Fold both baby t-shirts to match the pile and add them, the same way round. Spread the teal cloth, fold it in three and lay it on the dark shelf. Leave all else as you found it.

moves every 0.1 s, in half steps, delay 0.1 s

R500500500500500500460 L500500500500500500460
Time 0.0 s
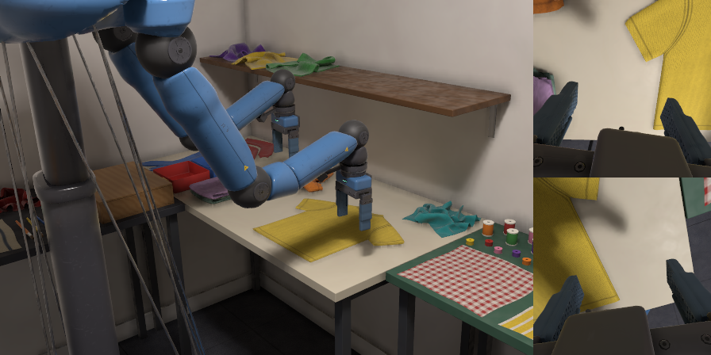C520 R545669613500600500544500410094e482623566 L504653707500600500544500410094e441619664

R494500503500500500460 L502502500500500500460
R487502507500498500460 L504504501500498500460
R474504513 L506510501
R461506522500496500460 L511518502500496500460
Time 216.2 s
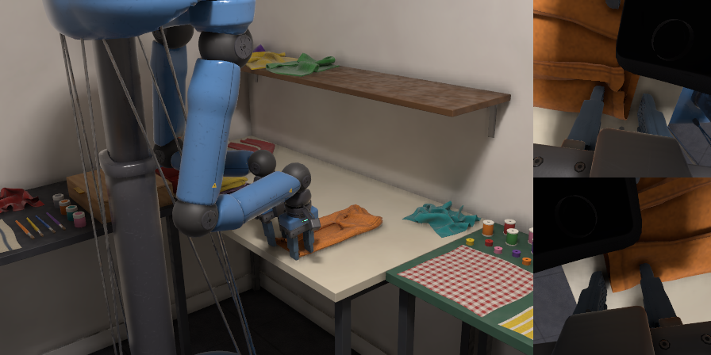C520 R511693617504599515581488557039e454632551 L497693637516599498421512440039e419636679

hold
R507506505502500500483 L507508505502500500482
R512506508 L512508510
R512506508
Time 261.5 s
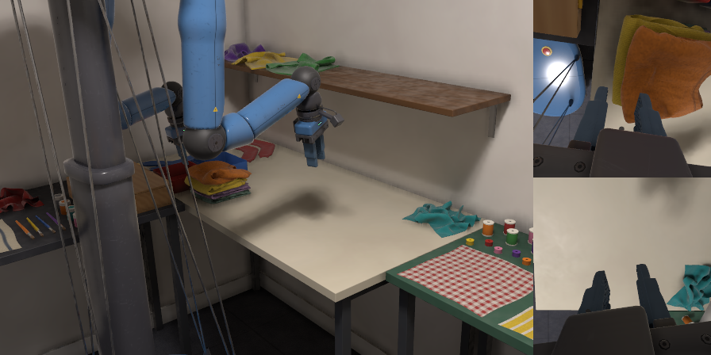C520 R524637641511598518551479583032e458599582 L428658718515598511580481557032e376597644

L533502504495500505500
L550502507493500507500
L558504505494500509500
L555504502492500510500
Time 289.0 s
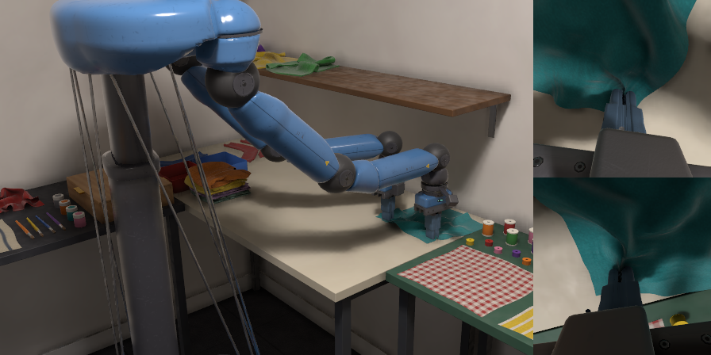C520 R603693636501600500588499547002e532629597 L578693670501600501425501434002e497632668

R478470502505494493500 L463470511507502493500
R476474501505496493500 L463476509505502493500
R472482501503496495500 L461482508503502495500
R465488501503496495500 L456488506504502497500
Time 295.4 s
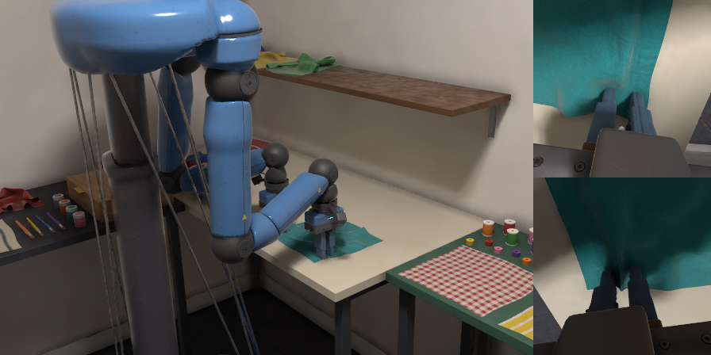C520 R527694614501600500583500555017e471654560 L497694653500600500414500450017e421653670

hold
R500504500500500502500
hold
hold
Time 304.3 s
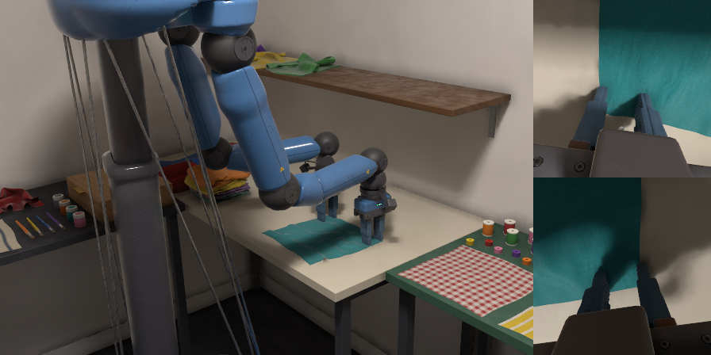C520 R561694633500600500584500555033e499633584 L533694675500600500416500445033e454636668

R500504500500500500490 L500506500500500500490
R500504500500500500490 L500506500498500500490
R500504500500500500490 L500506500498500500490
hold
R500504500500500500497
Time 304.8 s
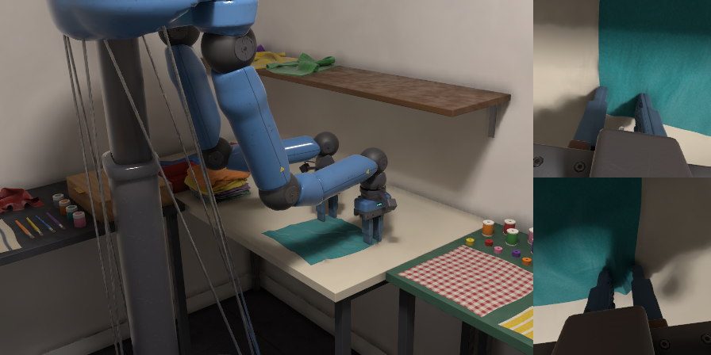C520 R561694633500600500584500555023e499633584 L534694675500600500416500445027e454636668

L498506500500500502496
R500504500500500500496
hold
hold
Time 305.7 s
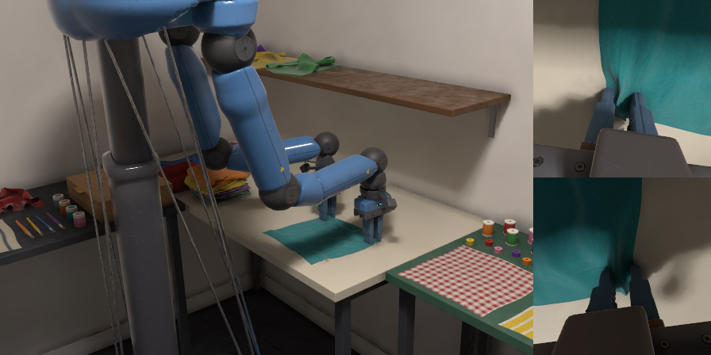C520 R561694633501600500584500555019e499633584 L534694675500600500416500445019e454636668

R500504500500500500490 L498506500498500502495
L498506500498500502495
R500504500500500502495
L498506500500500500500
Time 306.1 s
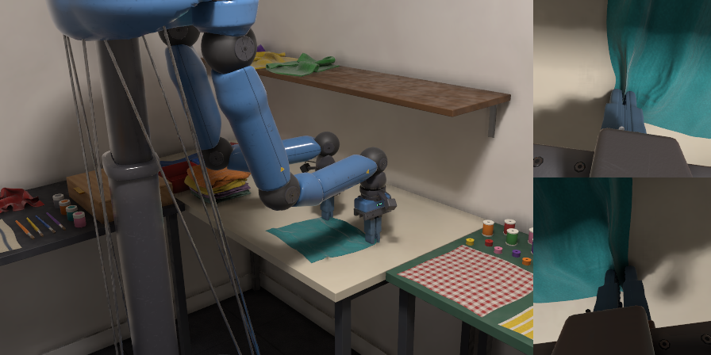C520 R561694634501600500584499555009e499633584 L534694675500600500416500445002e454636668

hold
hold
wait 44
R500498498503500495500 L498500500503500495500
R500490498506502489500 L498492498506502491500
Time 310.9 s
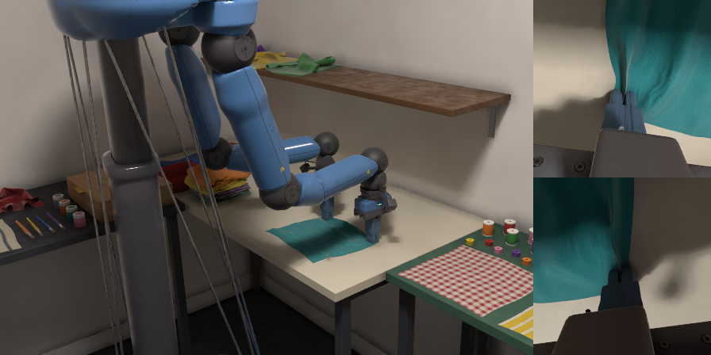C520 R561694634500600500584500555002e499633584 L534694675500600500416500445002e454636668

R497480496511502482500 L496482499511502484500
R493472497516502477500 L493474497516502477500
R491470496519502474500 L493470495519502474500
R493472495519502474500 L493472497519502474500
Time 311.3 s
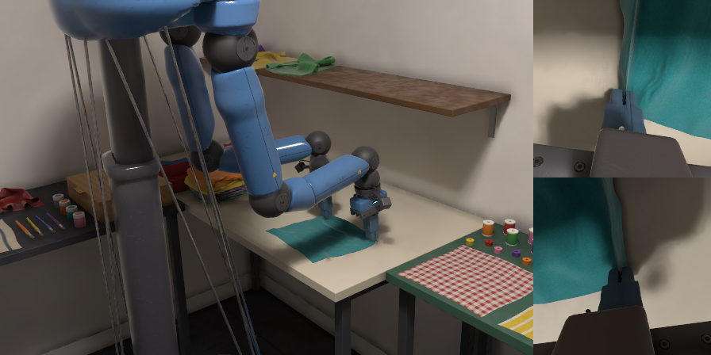C520 R561690633513599508583485553002e491636578 L533690675512599508416515447002e446637667

R493476495515502475500 L493476497515500475500
R491480494516500477500 L491478496515502475500
R488482492516500477500 L489480494516502477500
R486482491515502475500 L486482492514502477500
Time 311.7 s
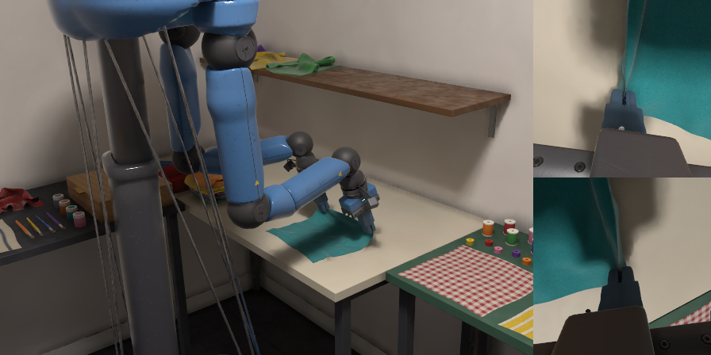C520 R559684632532592521579462549002e479637568 L531684674532593521421538452002e433637667

R484486489514504477500 L484486493514502477500
R483490487512502479500 L484490491514502477500
R481496487512500479500 L482496489512502479500
R479502486511502482500 L480504490509502482500
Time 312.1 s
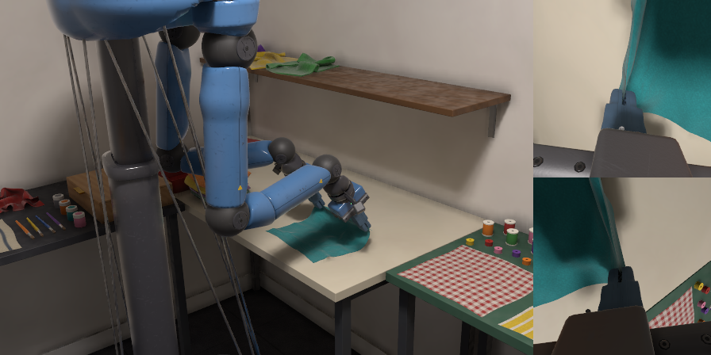C520 R555681629548583530571444542002e468637559 L528681672548583530429556458002e421636669

R477508484509502484500 L477508488509502484500
R476510482507502484500 L475510488509502486500
R479512484506502489500 L478512490506500489500
R484514489506500491500 L482514491504500491500
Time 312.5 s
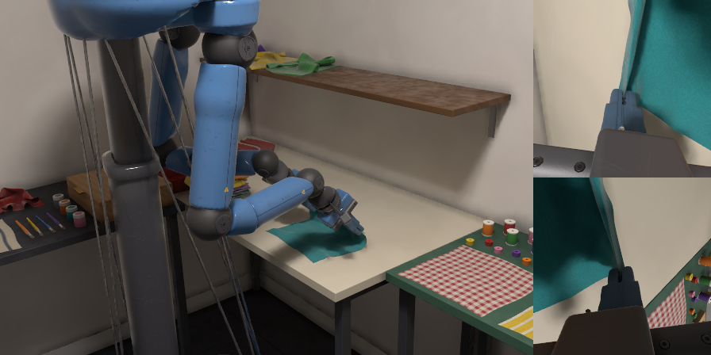C520 R551682627558574534564433538002e460634549 L523682670557575534435567463002e413634674

R488516492503500493500 L489516494503500493500
R493518493501500496500 L493518497502500498500
R497520496 L496518499502500498500
R497520496 L496518499
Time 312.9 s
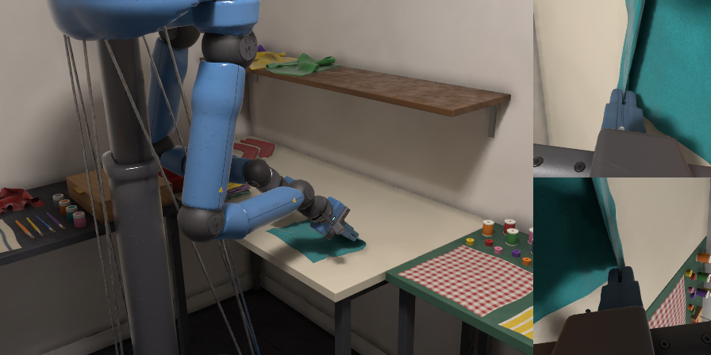C520 R547685624562569536560428535002e457633545 L520685668562570536440572465002e411633677

R498514498502502498500 L496518501
R500512498 L498512500
R500506498500500500500
hold
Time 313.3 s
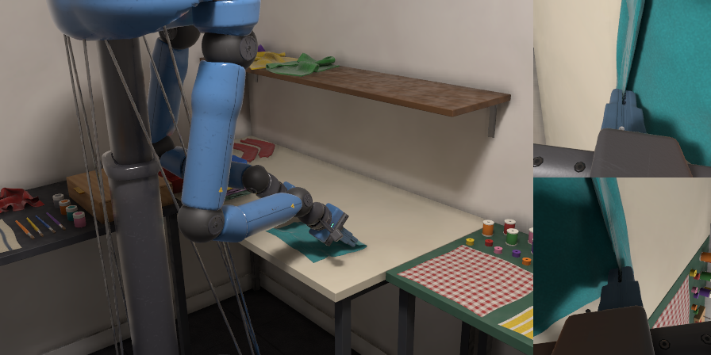C520 R547689624564568537559427534002e457633544 L520689668563569536441573465002e411633678

hold
hold
R502496500496500503540 L500498500498500502540
R504494499495500507540 L500494500497500507540
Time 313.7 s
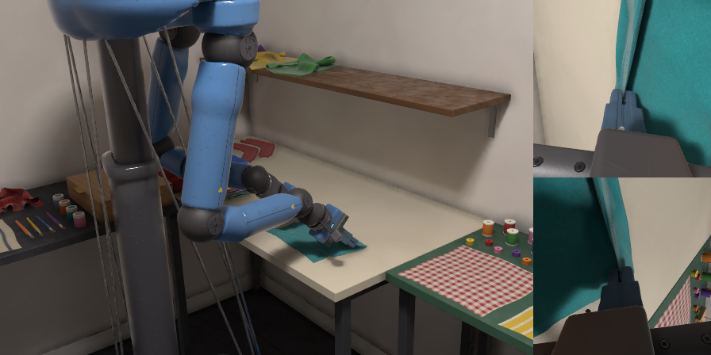C520 R547689624563569537559427535002e457633544 L519689668563569536440572465002e411633678

R504492501494500511540 L500492502494500511540
R503490504491500514540 L500490502491500514540
R503492504489500516529 L500492500491500516536
R502494502489500518500 L500496500491500518500
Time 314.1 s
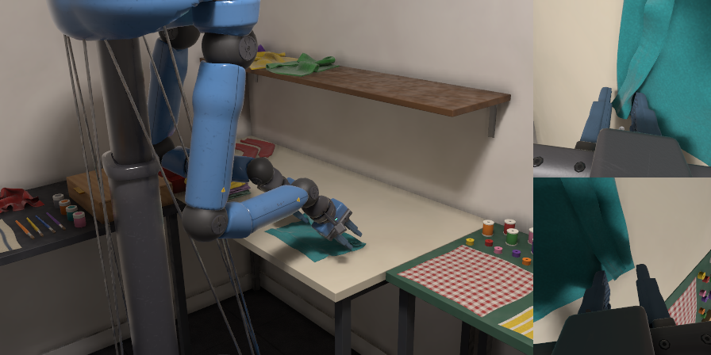C520 R547688624556576533566435539039e459634547 L520688668556576532434565462032e411633676

R502500500490502520500 L502500502488500521500
R502502502486502523500 L502500502486500523500
R502502502485500525500 L502502502485500527500
R502502502483500528500 L502504502483498530500
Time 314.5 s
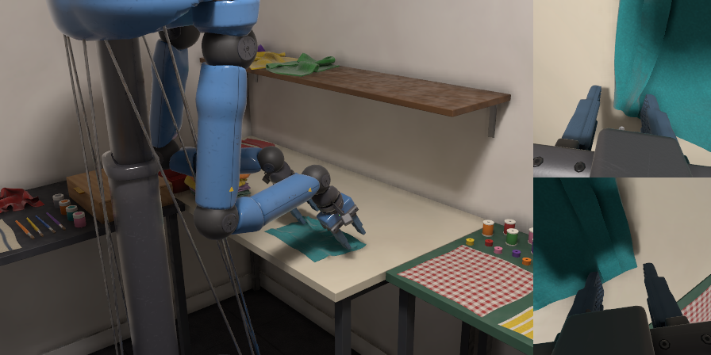C520 R548687624545586526574448543047e464636554 L520687668545586525426552457046e416635671

R502504502483500528500 L502504500483498528500
R500504502483500528500 L502502500485500527500
R500502500485500525500 L500502502487500525500
R500502500488500523500 L500502502488500521500
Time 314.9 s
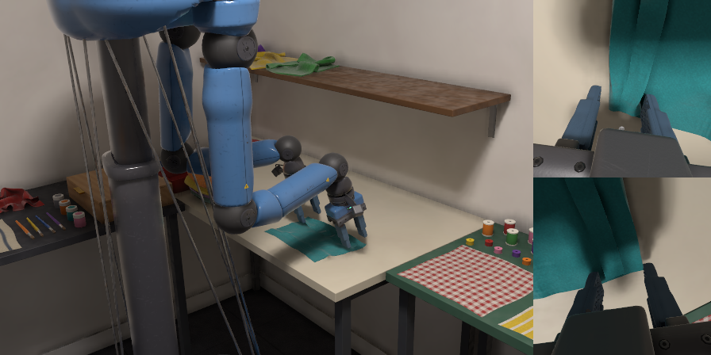C520 R548688625525596514583471548047e473637563 L520688668525596514417528452046e426637667

R500502500491500516500 L500500500491500516500
R500500500494500509500 L500500500494500511500
R500500500497500505500
hold
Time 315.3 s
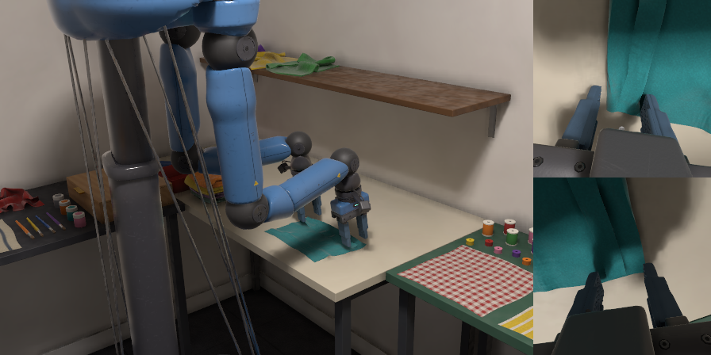C520 R548689625512599507586486550047e480637569 L520689668512599507414513450046e434637666

R500498500
hold
L500500498
R496500501495496507500 L495500497495496507500
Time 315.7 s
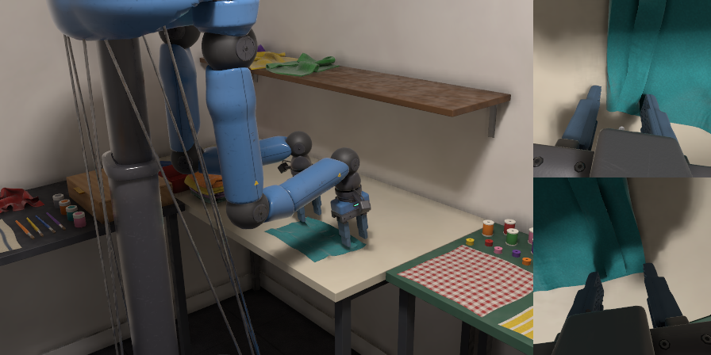C520 R548689625512599507586486550047e480637569 L520689668512599507414513450046e434637666

R492502500492492514500 L491502494492492514500
R490502500491490514500 L488502492491492514500
R489504498491492514500 L488504492491492514500
R491510498494496509500 L493508493494494509500
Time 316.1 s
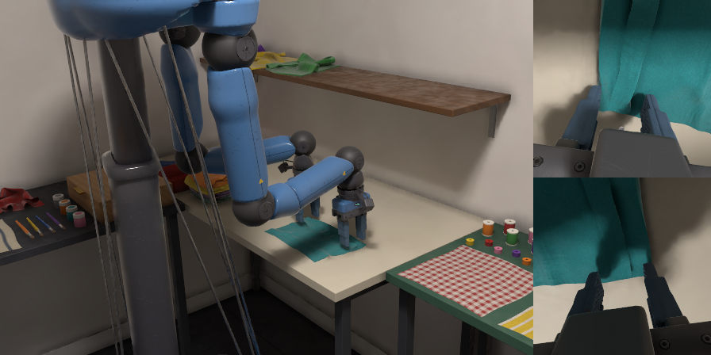C520 R546689625503600502583497555047e483637572 L518689667502600501416503445046e437637666

R496516499 L497514496
R500516500 L498516498
R500514500 L498516500
R500508500
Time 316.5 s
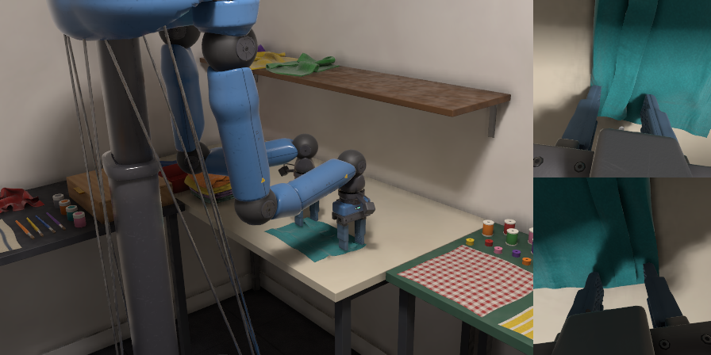C520 R546692624500600500583500556047e485637573 L517692666499600500417499444046e438637666

L500502500
R500500500
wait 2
R498500498 L498500498
R495498497 L493498497
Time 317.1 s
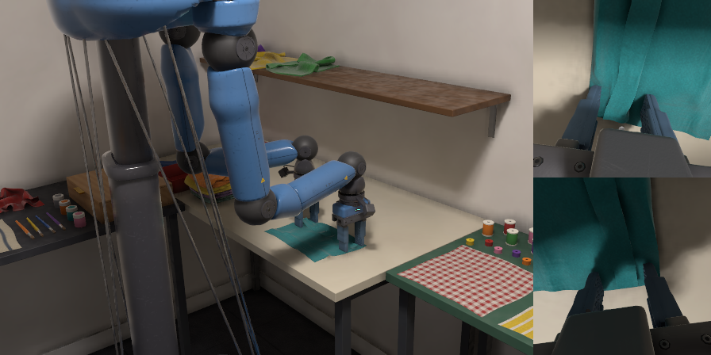C520 R546693624500600500583500556047e485637573 L517693666500600500417499444046e438637666

R491498496 L491496494
R489498494 L491496494
R488494492 L491494494
R491492494 L491492494
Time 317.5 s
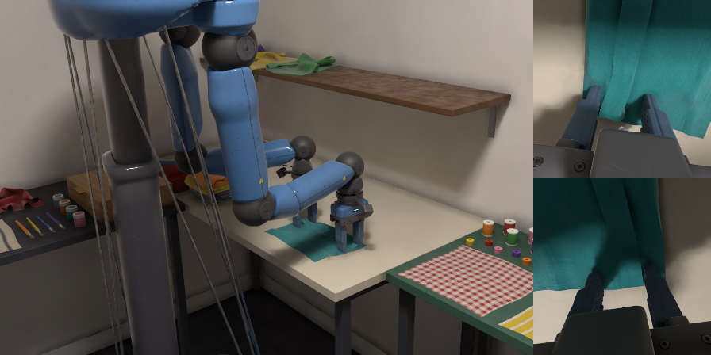C520 R544693624500600500583500556047e483637572 L516693665500600500417500444046e436637666

R491492496 L489492494
R491492496 L489492494
R491492494 L489494494
R488494492 L488494492
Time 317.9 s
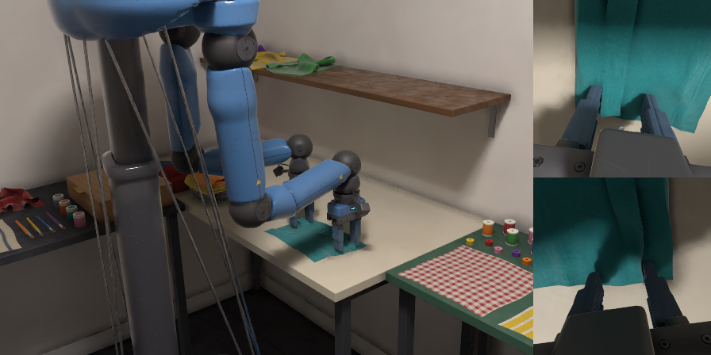C520 R542691622500600500583500556047e481637570 L514691664500600500417500444046e434637666

R489496494 L491494494
R491498496 L491498496
hold
hold
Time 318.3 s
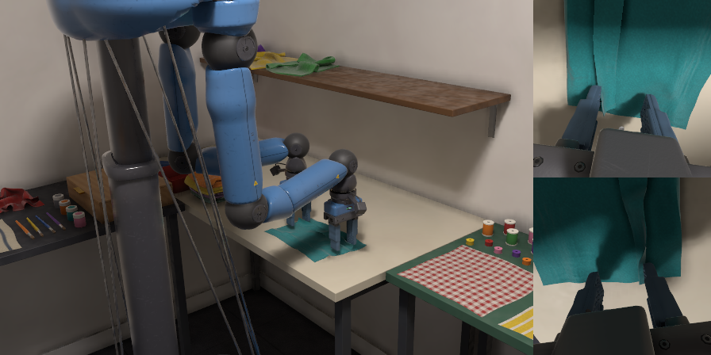C520 R540690621500600500583500556047e479637569 L511690663500600500417500444046e432637667

L500498500
hold
hold
R498498498 L498500498
R495500497 L495500497
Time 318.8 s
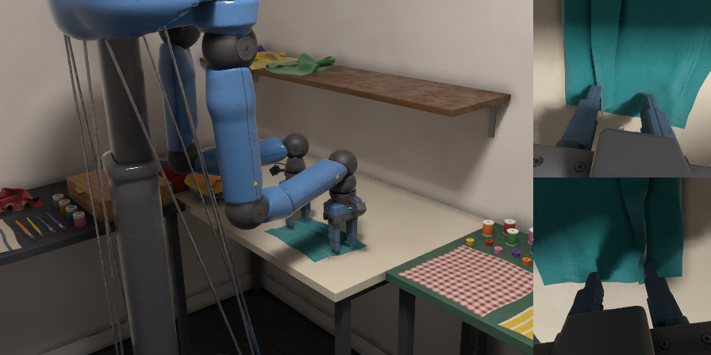C520 R540690621500600500583500556047e479637569 L511690663500600500417499444046e431637667

R491500496 L491500494
R489500494 L488502492
R488500492 L488502492
R489502494 L486502492
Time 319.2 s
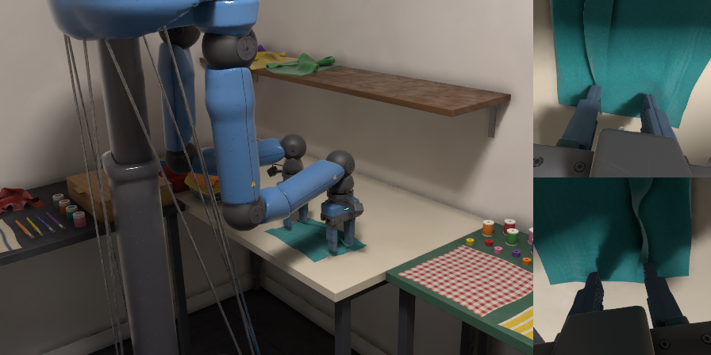C520 R537690620500600500583500556047e478637567 L509690661500600500417500444046e430637667

R489504494 L489502494
R491504494 L491504494
R493504495 L491504494
R491504496 L491506494
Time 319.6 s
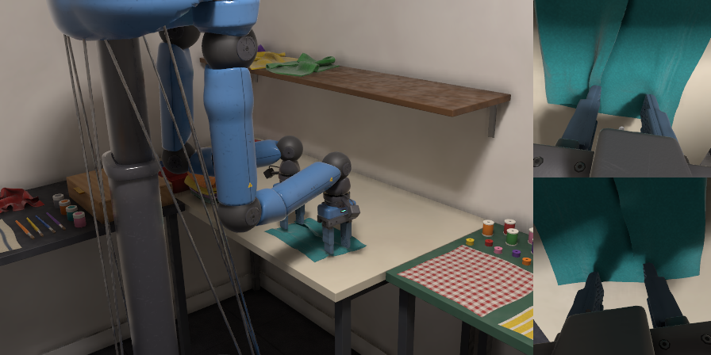C520 R535691618500600500583500556047e476637566 L506691660500600500417500444046e427637667

R491506494 L489506494
R491506494 L489504494
R491504494 L491502494
R491502494 L489502494
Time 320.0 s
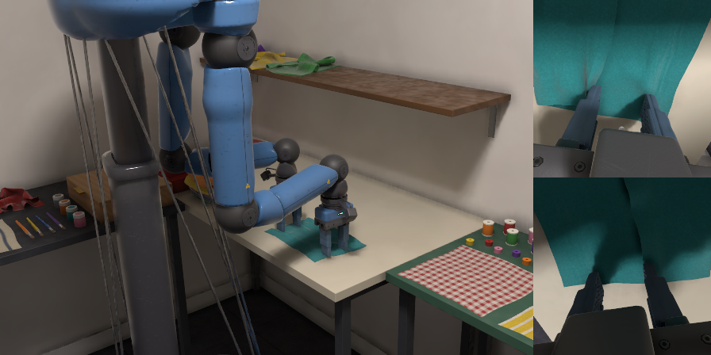C520 R533692617500600500583500556047e474637564 L504692658500600500417499444046e425637668

R489502494 L489502494
R489502496 L489502494
R493502495 L491502494
R495500497 L493502495
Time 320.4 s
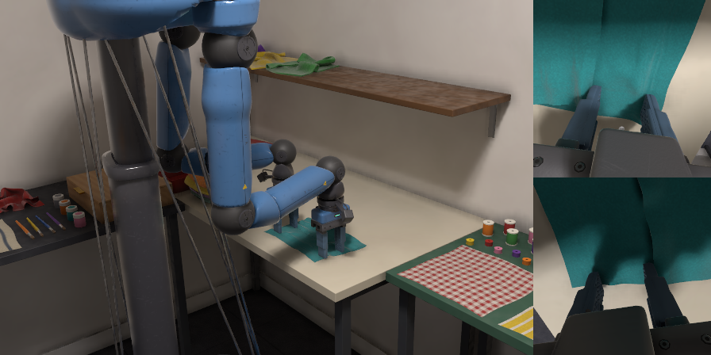C520 R531693616500600500583500556047e472637562 L501693657500600500417500444046e423636668

R498500498
hold
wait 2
R500496500 L500496500
R500484500e500484500 L500484500e500484500
